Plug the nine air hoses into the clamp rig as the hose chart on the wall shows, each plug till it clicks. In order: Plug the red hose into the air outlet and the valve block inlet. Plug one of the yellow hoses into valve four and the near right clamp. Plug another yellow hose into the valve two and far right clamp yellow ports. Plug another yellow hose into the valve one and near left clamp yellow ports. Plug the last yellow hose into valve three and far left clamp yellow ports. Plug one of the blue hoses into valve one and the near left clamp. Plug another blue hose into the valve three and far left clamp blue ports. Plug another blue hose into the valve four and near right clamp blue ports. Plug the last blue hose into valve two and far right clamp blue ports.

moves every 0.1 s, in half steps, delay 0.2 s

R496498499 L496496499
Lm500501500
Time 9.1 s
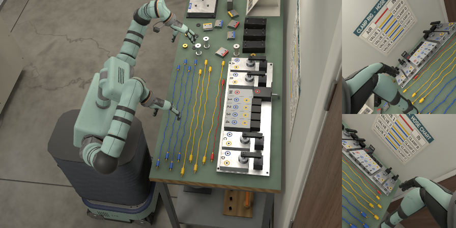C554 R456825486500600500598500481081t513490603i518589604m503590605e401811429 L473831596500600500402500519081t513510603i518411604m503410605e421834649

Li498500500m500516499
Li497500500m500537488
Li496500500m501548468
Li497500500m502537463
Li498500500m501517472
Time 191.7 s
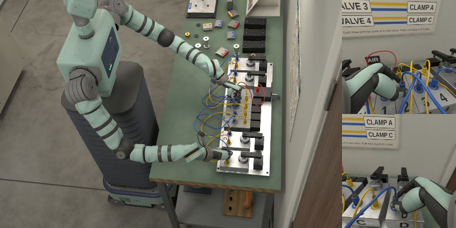C554 R514886476529577557589500454003t513529604i513552605m505536556e407852467 L529886540500577436400500499005t513473604i514449606m506462553e451843617

R500478506472500513500t500497500i500502500m500500502 L497478497533500500500t500505500i500495499m500501503
R500474506472500513500t500500501m500500502 L497472497533500500500i499496499m500500505
R500474506474500514500t500501500i500499500m500500502 L499472498529500499500t500502500m500500505
R501478504476500512500 L499478498525500500500m500500505
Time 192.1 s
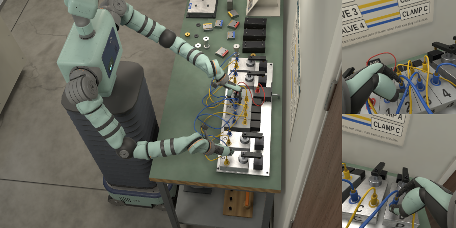C554 R515884476521589540589500454012t512522604i513557605m506536560e411851468 L530884540500590456400500499009t513476604i514446606m506463554e454840612

R501488502m500500502 L498486499i499500500m500501504
R499494502
L498496501502500501500m500501502
hold
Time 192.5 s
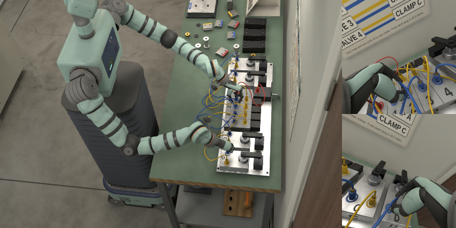C554 R515881477515595528589500454011t512522605i513556605m506536562e414850469 L530881540500595469400500499011t513477604i513444605m506463560e455838609

R498496501
Rt500503500i500497500 Lt499498500i500503500
Rt500505500i500495500 L499496502t499496500i500506500
R498496501t500505500i500495500 L499496504t500496500
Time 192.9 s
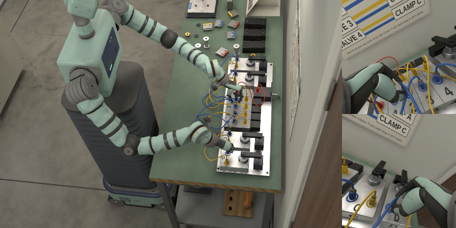C554 R515881477515595528589500454010t512523605i513556605m506536563e414850469 L529881540500595469400500499010t513477604i513445606m506464562e456838609

Rt500505500i500495500 Li501506500
R498498501t500505500i500495500 L497498503t500497501
Rt500503499i500497499m500500499 L498500501t500497501i500503500
R498500501t501507498i501492498m500500498 L498500501t500496500i500502500
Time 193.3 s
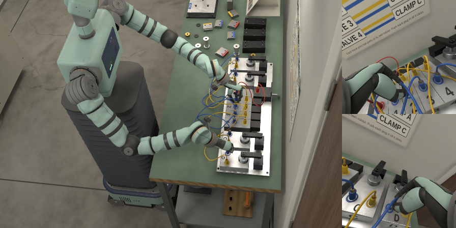C554 R515881477515595528589500454001t513529605i513550606m506536563e414850469 L530881540500595469400500499003t513473604i513451606m506464562e456838609

R498504501t500502499i500498499m499500500 L499502502t500497499i500504499
R500508500t501505499i501495499m500500499 L499508502t501493497i502509497m500500499
R500514500t501509497i502491497m500500498 L499512502t501491497i502511496m500500497
R500516500t501511497i502490497 L499518502t500493498i501508498
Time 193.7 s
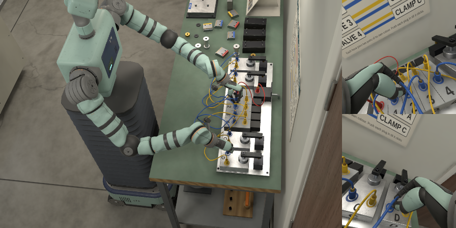C554 R515882476515595528589500454000t513530604i514547605m505536562e414850469 L530882540500595469400500499000t513470604i514454605m506464562e455838609

R500522500t500509497i501492497m500500497 L499522502i501507498m500500497
R502524501t500510497i501491497m500500497 L501526502i501506498m500500497
R504526499 L502530501i501507498
R504528499 L502528499t500493498m500499498
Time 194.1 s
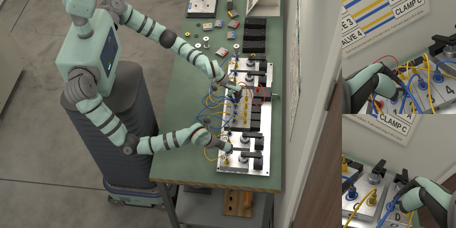C554 R515883477516595528589499454000t514531604i514546605m505536558e414849470 L530883541501595469400500499000t514471604i514455605m506464558e455837608

R501522498i501491496m500500497
Rt499508497i500493497
R501514498 L500516500e501500504
R501506498t499509497i501491497m500501498 L498508499i501506497m500500499
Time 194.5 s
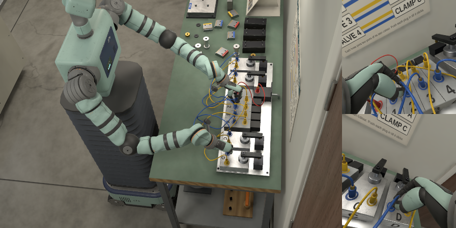C554 R515884477516595528589499454000t514531604i514546605m505537555e414849470 L530883540501595468400501499000t514471604i514455606m506463556e455838608

R499504498t500510497 Lt499495499i500505498
L498508501
Lt500493498i501506498
Lm500500501
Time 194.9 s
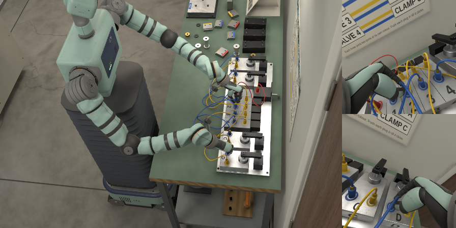C554 R515884477515595528589500454000t514530604i514545605m505537554e414850470 L530883540500595469400500499000t514471605i514454605m506463555e456837609

R498504499 L498506501
R498498499 L498500501
R498492499m500500499 L498492501t500495498i501505498
R498490499t500506498i501496498m500500501 L498490501t500498500i500502500
R496484499t500502499i500501499m500499504 L498486501t500501500i500499500
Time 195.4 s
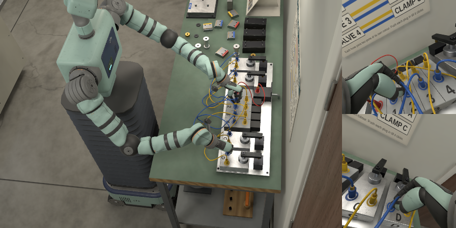C554 R515883477514595528589500454000t514530604i514545605m505538553e414850470 L530883540500595469400500499000t513471604i514454605m506463556e456838609

R493464496t499493500i499510501m500499508 L496464507i500498500
R492442492t499487500i499516501m500499505 L496442515t501502500i500497500
R487426488t499485500i499515501 L492430529t500505500i499492500m500500502
R480422489498498501500t500491500i500508500m500500502 L490424545t500511500i499488500m500501504
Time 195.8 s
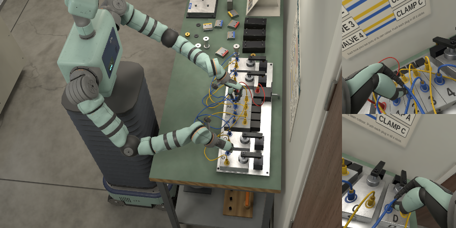C554 R514877475515595528589500454007t513526604i513553605m505536560e414849468 L530876542500595469400500499002t513472604i514453605m506463556e456837611

R475436491498496501500t500497500 L487436567i499488500m500500502
R471454492498496501500m500500502 L480456584502500501500m500500502e491502574
R466466495498496501500 L476468593m500500502
R466472497499494502500 L474474599502502501500m499500503
